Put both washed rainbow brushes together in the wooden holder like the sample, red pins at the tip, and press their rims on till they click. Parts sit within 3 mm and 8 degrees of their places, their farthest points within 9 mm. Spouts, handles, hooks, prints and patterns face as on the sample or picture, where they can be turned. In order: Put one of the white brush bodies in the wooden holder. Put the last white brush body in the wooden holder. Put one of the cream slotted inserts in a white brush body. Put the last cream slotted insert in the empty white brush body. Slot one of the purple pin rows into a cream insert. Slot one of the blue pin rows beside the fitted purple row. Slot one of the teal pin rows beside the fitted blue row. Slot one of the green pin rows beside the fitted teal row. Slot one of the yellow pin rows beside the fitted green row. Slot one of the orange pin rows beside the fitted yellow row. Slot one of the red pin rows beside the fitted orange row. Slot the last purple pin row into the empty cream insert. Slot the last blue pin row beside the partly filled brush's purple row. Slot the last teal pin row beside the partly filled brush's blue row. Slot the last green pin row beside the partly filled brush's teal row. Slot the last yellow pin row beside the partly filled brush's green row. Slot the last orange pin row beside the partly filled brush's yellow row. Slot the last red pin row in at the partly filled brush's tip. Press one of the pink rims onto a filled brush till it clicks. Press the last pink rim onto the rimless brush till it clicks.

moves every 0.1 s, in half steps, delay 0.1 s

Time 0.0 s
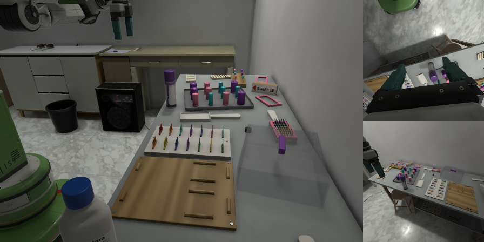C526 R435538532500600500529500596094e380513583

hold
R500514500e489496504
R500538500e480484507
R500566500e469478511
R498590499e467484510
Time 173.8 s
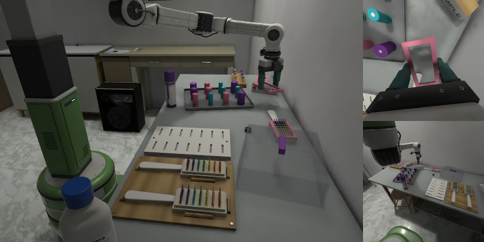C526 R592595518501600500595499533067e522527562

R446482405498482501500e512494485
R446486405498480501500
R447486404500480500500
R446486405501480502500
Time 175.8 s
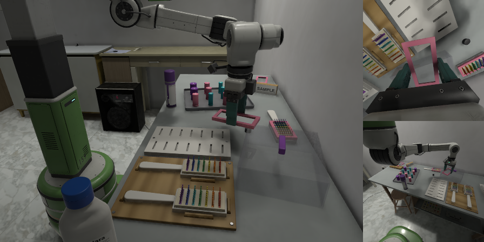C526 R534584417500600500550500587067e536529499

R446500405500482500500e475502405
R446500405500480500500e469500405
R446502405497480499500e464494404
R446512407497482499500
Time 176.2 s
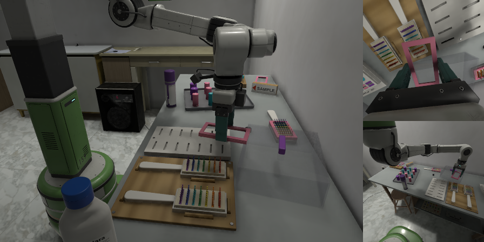C526 R521584394500600501535499594067e529528473

R448522411500482500500
R450540416500482500500
R454554421497484499500
R463564435497488499500
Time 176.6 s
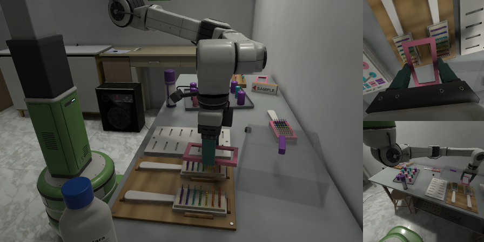C526 R511589377500600501523499597067e520530459

R473564450500490500500
R486556473e467514469
R497542491e486512490
R500522500
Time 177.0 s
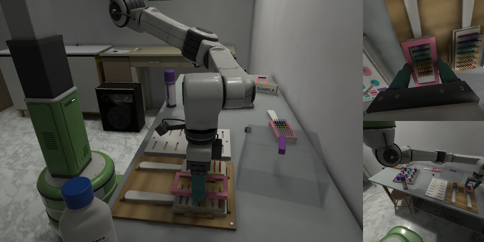C526 R505602366500600501516499599067e510534448

hold
hold
hold
R501514502490498497500
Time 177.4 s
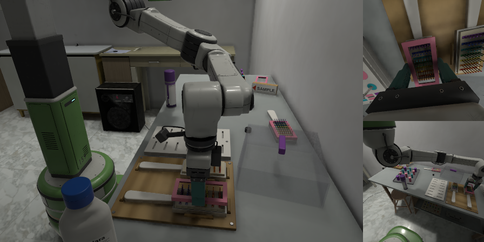C526 R505605366500600500516500599067e509536448

R499526503484498497500
R501520502489500498500
R500506500
R502500499501500502500
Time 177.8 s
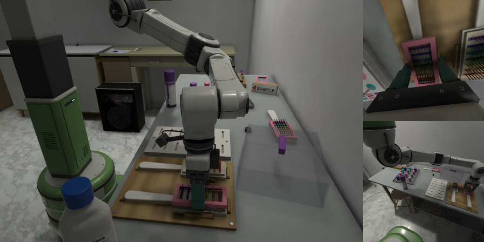C526 R504609366502600493516507599067e512539452

R500502500500500506500
R499502498
R499500498501500502500
R499502498508500499500
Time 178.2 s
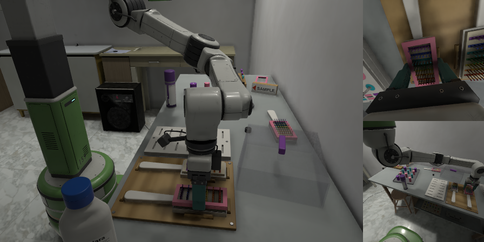C526 R505609366499600493515507599067e512540452

R500504500514500497500
R498502501510500498500
hold
hold
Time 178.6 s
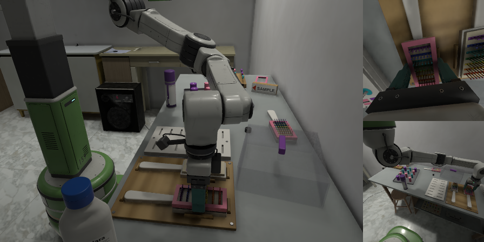C526 R505610366500600500515500599067e508538448

hold
R500506500
R500512500
R500514500
R500518500
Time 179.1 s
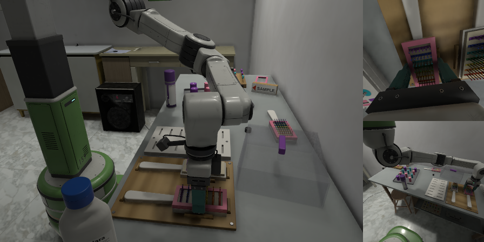C526 R505611366500600500515500599067e508539448

R501518502500500500500
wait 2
R501512502
R501506502
R501500502
R500494500
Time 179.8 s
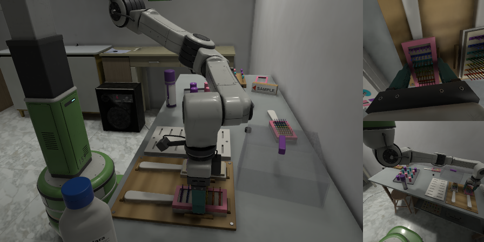C526 R505611366500600500515500599067e508539447

hold
R500494500
hold
hold
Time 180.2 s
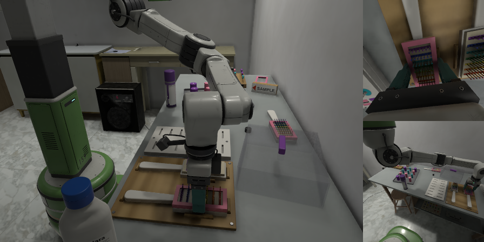C526 R505610366500600500515500599067e508539448

R498502501500500500512
R498506501
hold
hold
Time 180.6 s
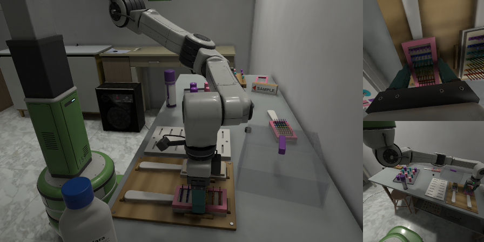C526 R505611366500600500515500599067e508539448

hold
hold
hold
hold
R500482500
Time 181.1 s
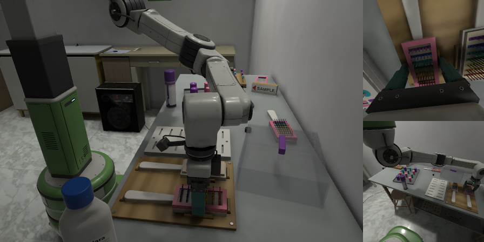C526 R505611366500600500515500599079e508539448

R500462500
R500446500e514472503
R499444503e515466501
R501462502e510480503
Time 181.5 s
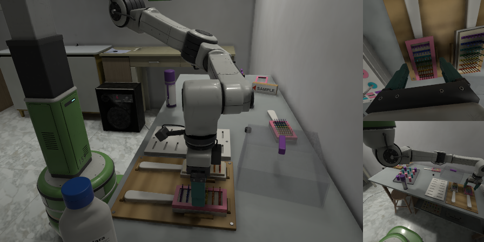C526 R505603366500600500515500599079e510536448

Re502494499
hold
hold
B500501500
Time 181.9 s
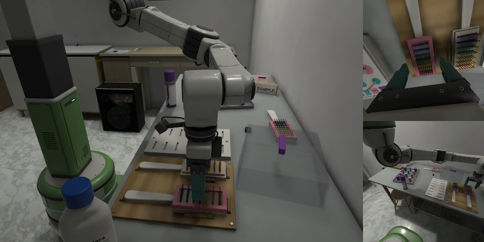C526 R505600366500600500515500599079e511533448

B503508500
R500498500 B507520500
B511534499
B514545499
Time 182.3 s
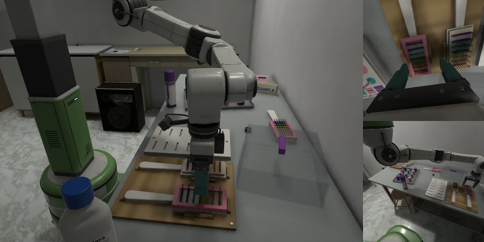C526 R508600372500600500515500599079e513533452

B517551499
B518553499
B517552499
B515546500
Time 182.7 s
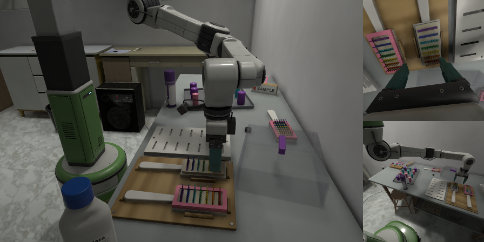C526 R519600395500600500516500599079e526533477

B512536500
B508524500
hold
hold
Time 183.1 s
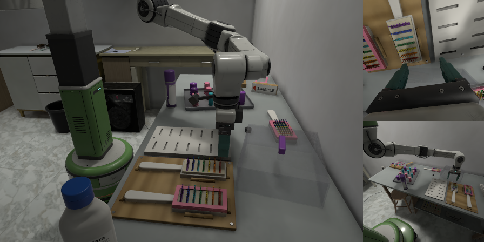C526 R525599406500600500516500599079e531533487

hold
hold
hold
hold
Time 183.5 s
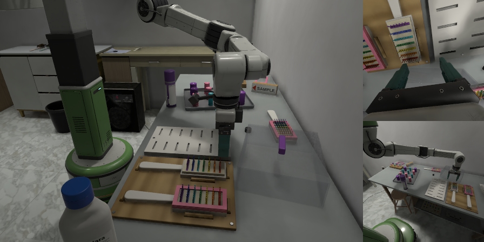C526 R524600405500600500516500599079e531533487

R508492521500500500503
R519484544
R530478568
R535474581
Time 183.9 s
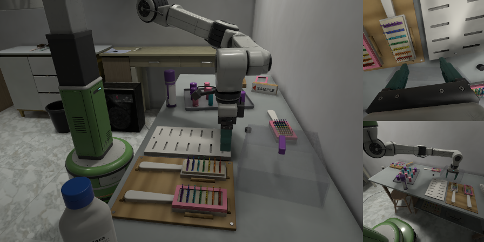C526 R527597412500600500516500599079e535533492

R540470590e558494587
R540468594e553490591
R540468596e548490593
R542468595e540494594
